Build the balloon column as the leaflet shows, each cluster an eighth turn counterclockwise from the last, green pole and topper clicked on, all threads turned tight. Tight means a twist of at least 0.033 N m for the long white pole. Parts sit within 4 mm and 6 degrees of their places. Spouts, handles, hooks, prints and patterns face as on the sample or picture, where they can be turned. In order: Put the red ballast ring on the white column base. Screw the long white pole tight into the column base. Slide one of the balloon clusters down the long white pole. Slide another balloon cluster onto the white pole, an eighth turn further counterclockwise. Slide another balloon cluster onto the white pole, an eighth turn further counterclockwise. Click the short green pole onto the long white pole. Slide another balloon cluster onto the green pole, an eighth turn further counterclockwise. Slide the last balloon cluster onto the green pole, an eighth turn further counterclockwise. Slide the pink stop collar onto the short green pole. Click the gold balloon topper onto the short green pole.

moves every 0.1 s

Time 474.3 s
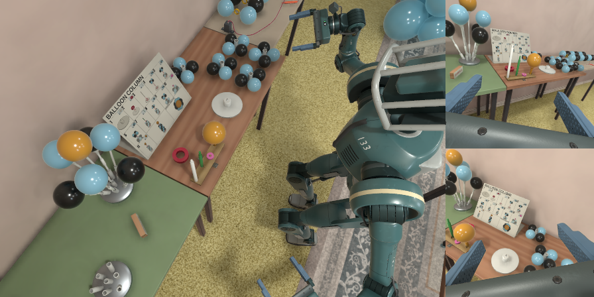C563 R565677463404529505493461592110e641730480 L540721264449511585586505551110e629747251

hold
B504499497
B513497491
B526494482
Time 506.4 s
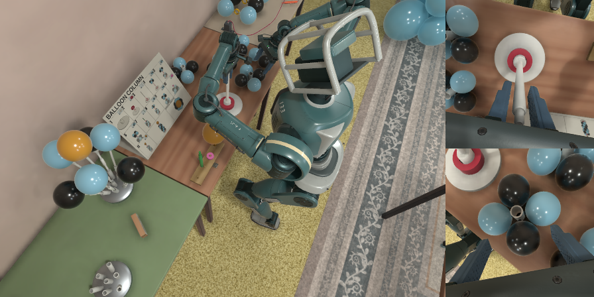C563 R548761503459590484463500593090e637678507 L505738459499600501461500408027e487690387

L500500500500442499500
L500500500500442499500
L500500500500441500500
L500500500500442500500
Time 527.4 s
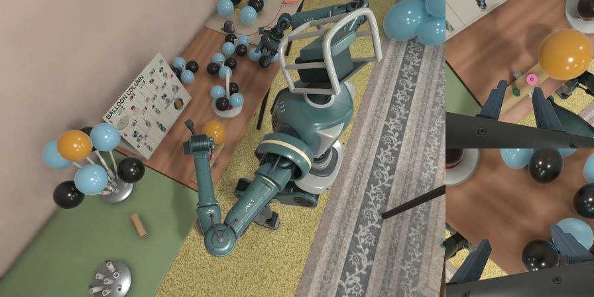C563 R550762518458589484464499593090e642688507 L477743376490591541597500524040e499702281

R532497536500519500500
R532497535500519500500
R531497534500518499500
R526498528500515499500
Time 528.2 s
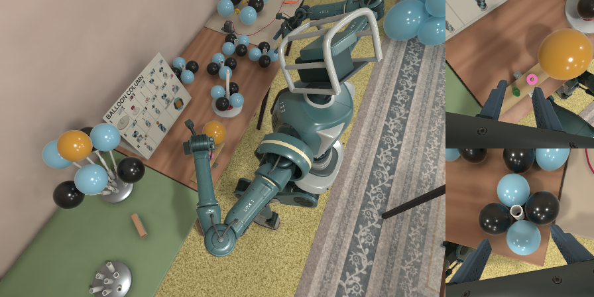C563 R570760540455589503504499600090e649678499 L477743376489591541597500524040e499702281

hold
hold
hold
R500511500
R500523500
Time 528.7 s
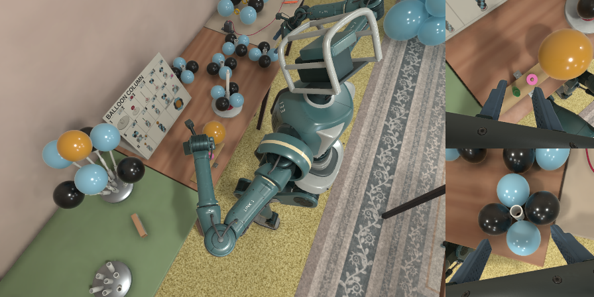C563 R570761540455589503504499600090e649679499 L477743375489591541597500524040e499702281

R500531500500499500500
R500532501
R500529500
R500524500500500499478
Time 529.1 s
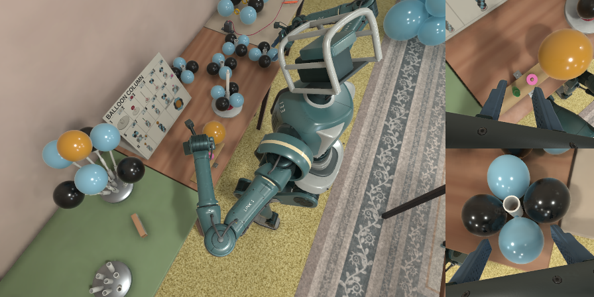C563 R570774540455589502504499600090e646684504 L477743376489591541597500524040e499702281

R500514500
hold
R500501500
hold
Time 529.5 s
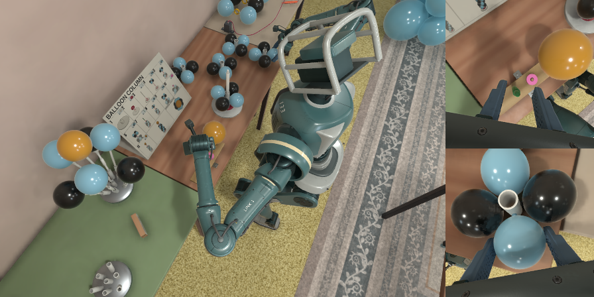C563 R570778540456590502503500600070e644685505 L477743376489591541597500524040e499702281

R500500500
hold
R500499499
R497490497
R493479493
R487466486500499500500
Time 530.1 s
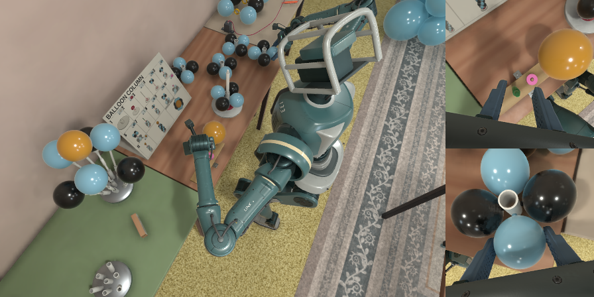C563 R569774539456590502503499600070e645683504 L477743376489591541597500524040e499702281

R482458480500497500500e509489490
R478454475500496500500e507490491
R476455473500495501500
R476457471500495500500
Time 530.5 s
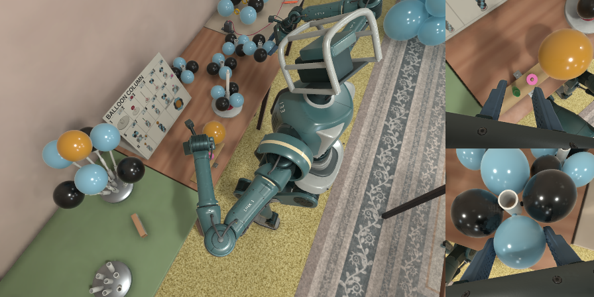C563 R559754527456590500497499600070e648679500 L477743376489591541597500524040e499702281

R475458470499495500500
R475460468499495500500
R474462467499494501500
R474463465500494501500
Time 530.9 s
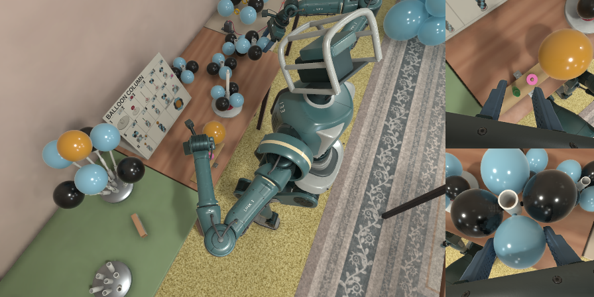C563 R550739516456590496491500600070e646679502 L477743376489591541597500524040e499702281

R473465464500495500500
R476471467500495500500
R479477471499495500500
R482480473499496500500
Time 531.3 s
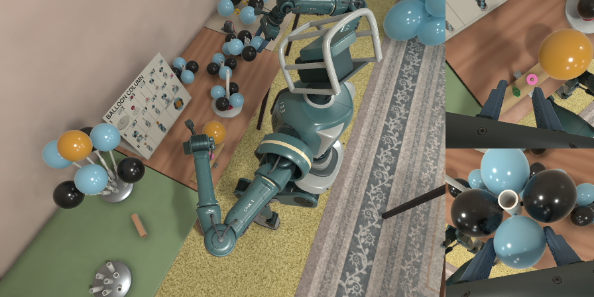C563 R539725500457590492483500598070e638689510 L477743376489591541597500524040e499702281

R483483474499497500500e449570526
R484485476500498501500e442561518 Le501496499
R483485475500497501500e442540511
R482486469500496500500e443520507
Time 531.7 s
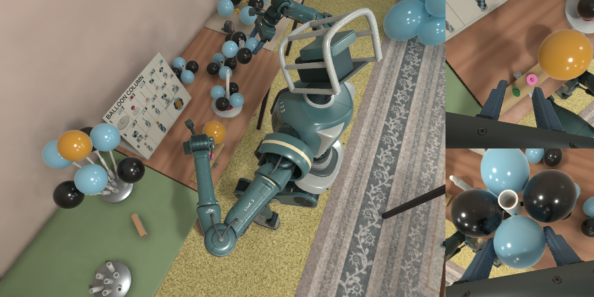C563 R533720491456589490480501598070e616713518 L477743376489591541597500524040e499701281

R477486461500495499500e438505505
R474486454500495500500e442490503
R474489451500495500500e445483499 L500500500
R478492456500495500500e455482497
